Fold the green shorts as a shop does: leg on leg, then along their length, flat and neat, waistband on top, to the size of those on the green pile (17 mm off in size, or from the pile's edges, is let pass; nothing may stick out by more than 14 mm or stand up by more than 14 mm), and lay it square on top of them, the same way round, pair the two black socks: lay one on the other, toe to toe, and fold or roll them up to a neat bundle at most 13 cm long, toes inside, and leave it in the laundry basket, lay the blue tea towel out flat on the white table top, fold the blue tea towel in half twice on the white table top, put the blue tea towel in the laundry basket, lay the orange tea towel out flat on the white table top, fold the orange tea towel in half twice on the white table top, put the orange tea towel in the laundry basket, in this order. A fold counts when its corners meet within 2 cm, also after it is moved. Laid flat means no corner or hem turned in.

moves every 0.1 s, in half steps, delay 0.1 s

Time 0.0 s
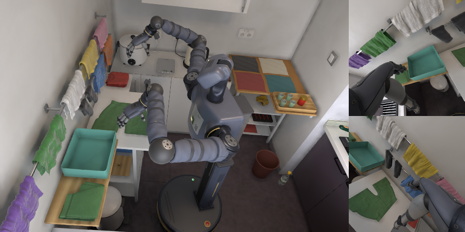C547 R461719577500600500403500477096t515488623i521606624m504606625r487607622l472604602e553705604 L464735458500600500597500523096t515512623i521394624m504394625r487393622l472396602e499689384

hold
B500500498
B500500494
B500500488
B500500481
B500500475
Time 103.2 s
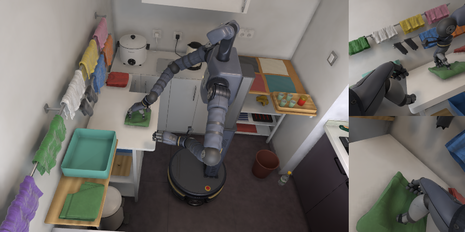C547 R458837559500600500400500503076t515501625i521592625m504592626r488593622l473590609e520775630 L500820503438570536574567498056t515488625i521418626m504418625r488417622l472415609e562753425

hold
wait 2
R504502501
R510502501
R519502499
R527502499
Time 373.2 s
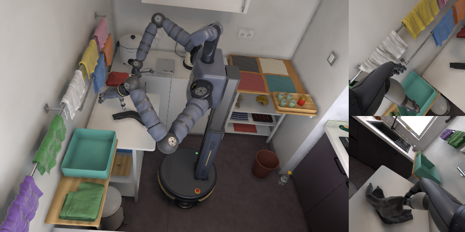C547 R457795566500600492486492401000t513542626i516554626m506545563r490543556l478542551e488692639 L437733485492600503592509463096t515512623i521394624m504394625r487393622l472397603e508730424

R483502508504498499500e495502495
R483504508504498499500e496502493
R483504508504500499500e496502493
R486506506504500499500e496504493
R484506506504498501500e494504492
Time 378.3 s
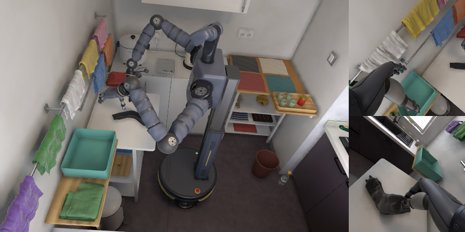C547 R449798570500600500487500401000t513542625i516554626m506545563r490543556l478542551e486694636 L437733485492600503592509463096t515512623i521394624m504394625r487393622l472397603e507730424

R493500494
R491498493
R489498493500498500500
R488500492
R489500493e496508499
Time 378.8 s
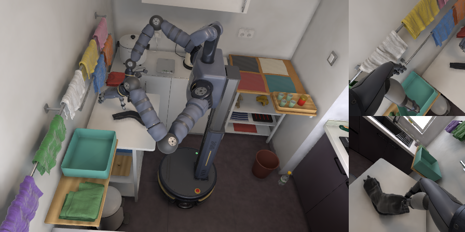C547 R447797568500600500488500401000t513542625i516554626m506545563r490543556l478542551e485694634 L437733485492600503592509463096t515512623i521394624m504394625r487393622l472397603e507730424

R489498495e497510503
R489498495e498508501
R489500493e496510499
R491500493e498506499
R495498496e499504502
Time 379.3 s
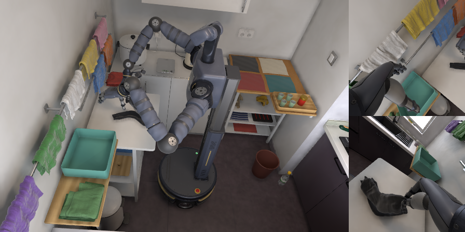C547 R444797567500600500488500401000t513542625i516554626m506545563r490543556l478542551e484697634 L437733485492600503592509463096t515512623i521394624m504394625r487393622l472397603e508730423

hold
R500500500
R500500500
hold
hold
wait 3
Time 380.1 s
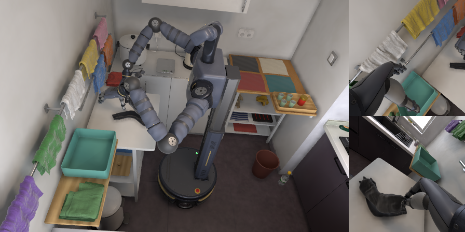C547 R443797566500600500488500401000t513542625i516554626m506545563r490543556l478542551e483697634 L437733485492600503592509463096t515512623i521394624m504394625r487393622l472397603e508730423

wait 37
R504496499
R509490498498500501500
R514484495
R516480494496500501500
R519478493
R521476493496500501500
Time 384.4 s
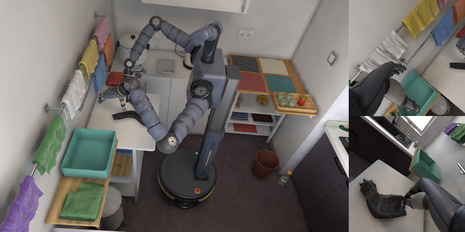C547 R445794565500600498488498401000t513542625i516554626m506545563r490543556l478542551e485695635 L437733485492600503592509463096t515512623i521394624m504394625r487393622l472397603e508730423

R521476493496500501500
R521478493496500501500
R521478491496500501500
R523478492496500499500
R523480492496500499500
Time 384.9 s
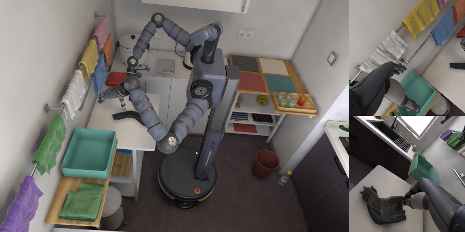C547 R451788563499600494488494401000t513542626i516554626m506545563r490543556l478542551e488691638 L437733485492600503592509463096t515512623i521394624m504394625r487393622l472397603e508730423

R522480489496500501500
R524480490494500500500
R524480490494500500500
R523480492494500500500
R522480489494500500500
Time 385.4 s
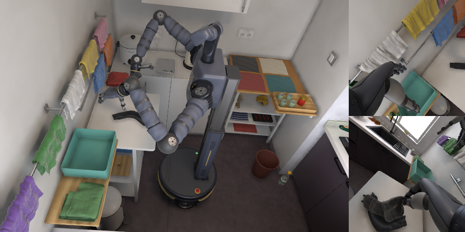C547 R457783560498599489488489401000t513542626i516554626m506545563r490543556l478542551e491688641 L437733485492600503592509463096t515512623i521394624m504394625r487393622l472397603e508730423

R522480487494500500500
R524480488496500501500
R524482488496500501500
R524484488494500500500
R526484488494500500500
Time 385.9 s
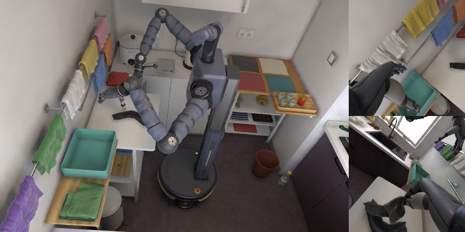C547 R463778557498599484488484402000t513542626i516554626m506545563r490543556l478542551e493685644 L437733485492600503592509463096t515512623i521394624m504394625r487393622l472397603e508730423

R525486490494500500500
R525488490494500500500
R525490490494498500500
R527492491494498500500
R529494493494498500500
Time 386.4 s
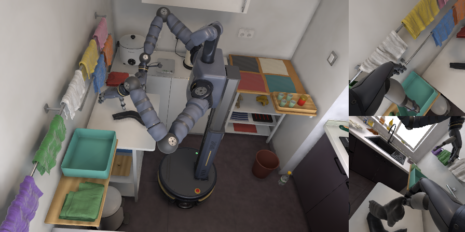C547 R470774554497598479488479403000t513542626i516554626m506545563r490543556l478542551e495685647 L437733485492600503592509463096t515512623i521394624m504394625r487393622l472397603e508730423

R531496494494498500500
R528496495494498500500
R522498496494500500500
R518498497496500501500
hold
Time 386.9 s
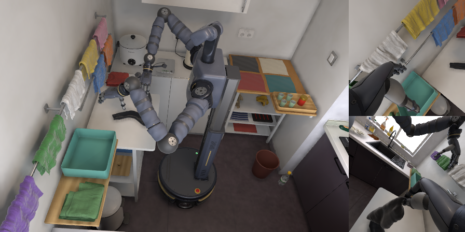C547 R477773552497596473490473404000t513542626i516554626m506545563r490543556l478542551e497688651 L437733485492600503592509463096t515512623i521394624m504394625r487393622l472397603e508730423

hold
hold
hold
hold
hold
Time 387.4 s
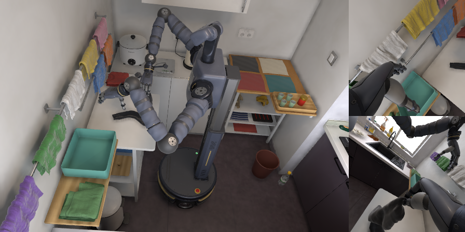C547 R478773552497596472490472404000t513542626i516554626m506545563r490543556l478542551e497688651 L437733485492600503592509463096t515512623i521394624m504394625r487393622l472397603e508730423

hold
hold
hold
hold
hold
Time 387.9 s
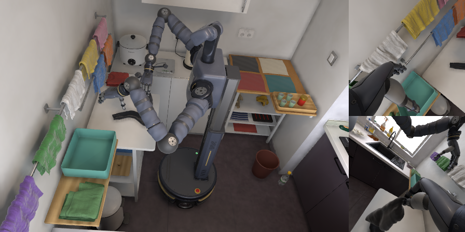C547 R478773552497596472490472404000t513542626i516554626m506545563r490543556l478542551e497688651 L437733485492600503592509463096t515512623i521394624m504394625r487393622l472397603e508730423

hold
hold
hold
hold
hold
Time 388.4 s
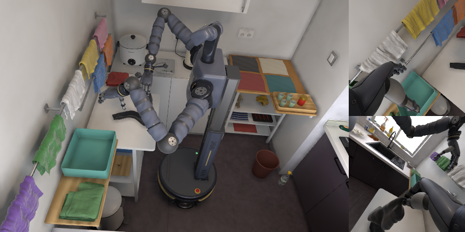C547 R478773552497596472490472404000t513542626i516554626m506545563r490543556l478542551e497688651 L437733485492600503592509463096t515512623i521394624m504394625r487393622l472397603e508730423

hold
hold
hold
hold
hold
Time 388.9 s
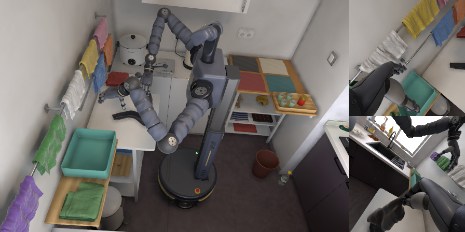C547 R478773552497596472490472404000t513542626i516554626m506545563r490543556l478542551e497688651 L437733485492600503592509463096t515512623i521394624m504394625r487393622l472397603e508730423

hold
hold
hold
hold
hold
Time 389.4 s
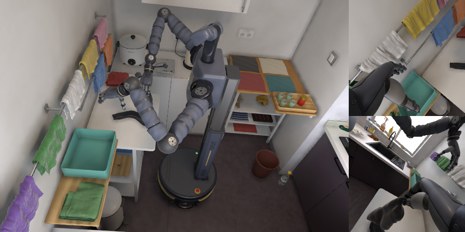C547 R478773552497596472490472404000t513542626i516554626m506545563r490543556l478542551e497688651 L437733485492600503592509463096t515512623i521394624m504394625r487393622l472397603e508730423

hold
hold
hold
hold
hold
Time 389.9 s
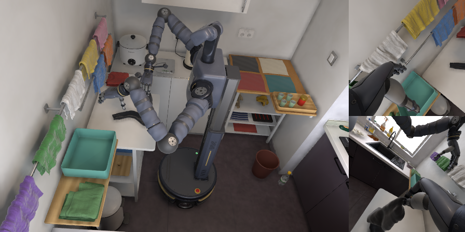C547 R478773552497596472490472404000t513542626i516554626m506545563r490543556l478542551e497688651 L437733485492600503592509463096t515512623i521394624m504394625r487393622l472397603e508730423

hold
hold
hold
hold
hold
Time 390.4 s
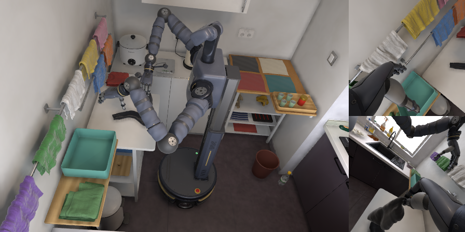C547 R478773552497596472490472404000t513542626i516554626m506545563r490543556l478542551e497688651 L437733485492600503592509463096t515512623i521394624m504394625r487393622l472397603e508730423

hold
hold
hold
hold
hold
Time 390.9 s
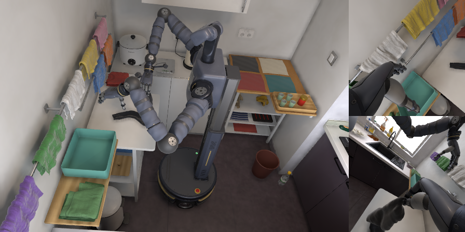C547 R478773552497596472490472404000t513542626i516554626m506545563r490543556l478542551e497688651 L437733485492600503592509463096t515512623i521394624m504394625r487393622l472397603e508730423

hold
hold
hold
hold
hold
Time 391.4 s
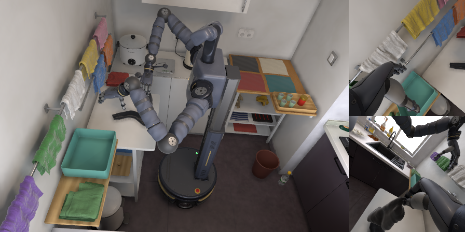C547 R478773552497596472490472404000t513542626i516554626m506545563r490543556l478542551e497688651 L437733485492600503592509463096t515512623i521394624m504394625r487393622l472397603e508730423

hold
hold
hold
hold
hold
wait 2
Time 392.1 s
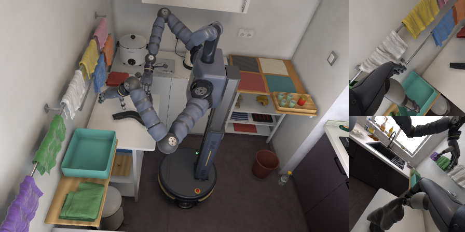C547 R478773552497596472490472404000t513542626i516554626m506545563r490543556l478542551e497688651 L437733485492600503592509463096t515512623i521394624m504394625r487393622l472397603e508730423

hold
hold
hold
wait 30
R500506500
R500512500
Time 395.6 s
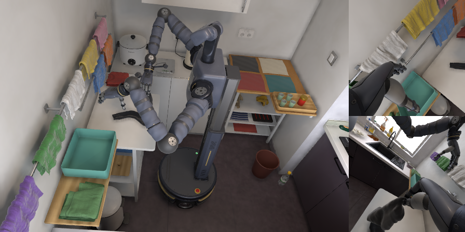C547 R478773552497596472490472404000t513542626i516554626m506545563r490543556l478542551e497688651 L437733485492600503592509463096t515512623i521394624m504394625r487393622l472397603e508730423

R500516500
R499518502
R497518503502498501500
R494514507
R490510508502500499500
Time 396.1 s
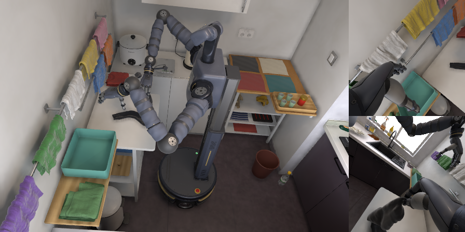C547 R478777552497596473490473404000t513542626i516554626m506545563r490543556l478542551e495691651 L437733485492600503592509463096t515512623i521394624m504394625r487393622l472397603e508730423

R485508510
R482506514504500499500
R479506515
R482506514504500501500
R482508512
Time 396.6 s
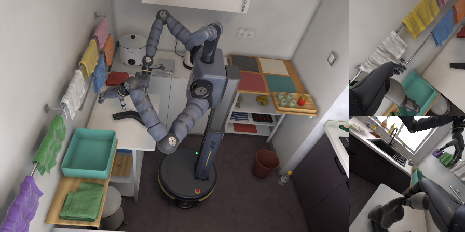C547 R474779555498597475490475404000t513542626i516554626m506545563r490543556l478542551e495692651 L437733485492600503592509463096t515512623i521394624m504394625r487393622l472397603e508730423

R482506512504500499500
R484506514
R484506514504502499500
R486508513
R484506512504502501500
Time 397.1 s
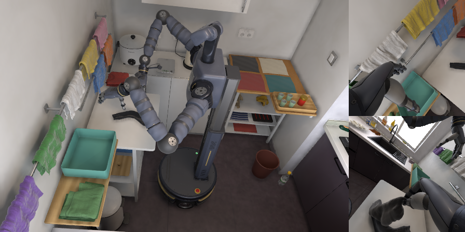C547 R469781559498598479490479403000t513542626i516554626m506545563r490543556l478542551e495692651 L437733485492600503592509463096t515512623i521394624m504394625r487393622l472397603e508730423

R484506514
R484506512504500499500
R484508512504500499500
R482508512
R483508510504500499500
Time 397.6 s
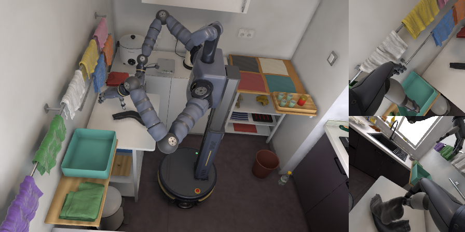C547 R464783562498598482489482402000t513542626i516554626m506545563r490543556l478542551e494691650 L437733485492600503592509463096t515512623i521394624m504394625r487393622l472397603e508730423

R483508510
R483508510504500499500
R483510510504502499500
R483510510504500501500
R483512510504500501500
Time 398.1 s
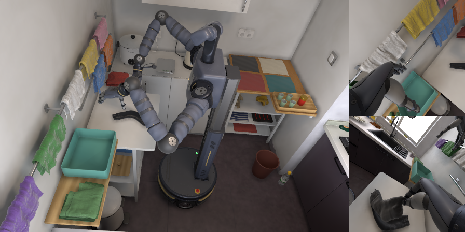C547 R460785565499599485488485402000t513542626i516554626m506545563r490543556l478542551e493692648 L437733485492600503592509463096t515512623i521394624m504394625r487393622l472397603e508730423

R483510508504500499500
R481510507504500499500e493508494
R481510507504500499500
R483512508504500499500
R483512508504500499500
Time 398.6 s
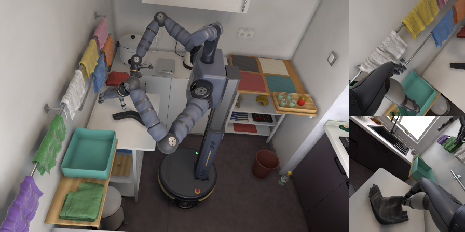C547 R455788567499599489488488401000t513542626i516554626m506545563r490543556l478542551e491694647 L437733485492600503592509463096t515512623i521394624m504394625r487393622l472397603e508730424

R484512506504500501500
R484512506504500501500
R484514504504500499500
R484514504506500500500
R484514504506500500500
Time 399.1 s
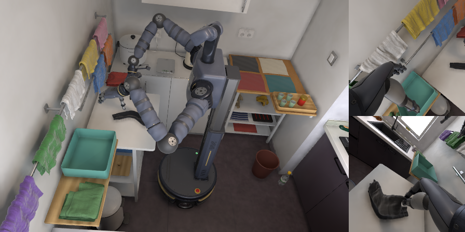C547 R450792569499600493488493401000t513542626i516554626m506545563r490543556l478542551e489695644 L437733485492600503592509463096t515512623i521394624m504394625r487393622l472397603e507730424

R484514504
R484516504504500499500
R484516504504500499500
R485516502504500499500
R487514503504500501500
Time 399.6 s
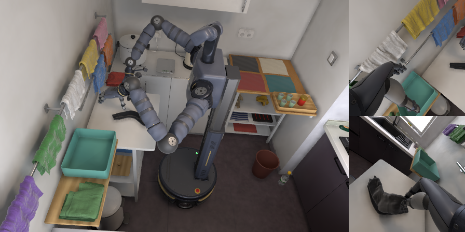C547 R446796570500600497488497401000t513542626i516554626m506545563r490543556l478542551e486697640 L437733485492600503592509463096t515512623i521394624m504394625r487393622l472397603e507730424

R489510501504500501500e495510496
R493508502e496512501
Re498508501
hold
hold
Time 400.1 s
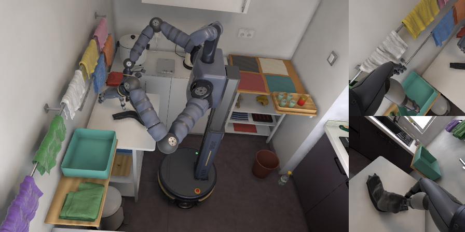C547 R444799571500600500488500401000t512542626i516554626m506545563r490543556l478542551e485700639 L437733485492600503592509463096t515512623i521394624m504394625r487393622l472397603e508730423

hold
hold
R500500500
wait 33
R498504501502500499500
R495508503504500499500e497508497
R492512506504500499500e498512501
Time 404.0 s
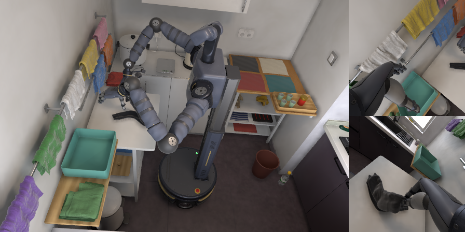C547 R443799571500600501488501401000t512542626i516554626m506545563r490543556l478542551e485700639 L437733485492600503592509463096t515512623i521394624m504394625r487393622l472397603e508730423

R490516508506500500500e494518498
R487520509506500500500e492516492
R488520507506500500500e492512490
R488520507506500500500e492512490
R488520505506498500500e491518489
